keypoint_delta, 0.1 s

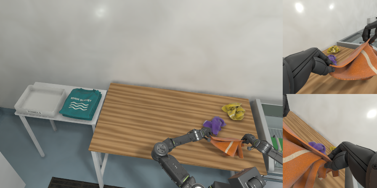R 782 1431 932, -18 94 28, -5 -29 95, 2, tips 11 28 106, 18 43 106, 2 42 106, -11 39 103, -24 40 92. L 548 1422 963, 53 85 1, -42 27 -87, 0, tips 12 -34 105, 19 -43 106, 4 -43 106, -11 -38 102, -24 -40 92. Base. Camera 1651, 2 72 69, 100 -3 0

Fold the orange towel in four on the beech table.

R494486503498499496498503488t506538480i497479489m503489495r500499500l500500500 L492500497505497501503497502t505467481i496520490m500510494r500499500l500499500
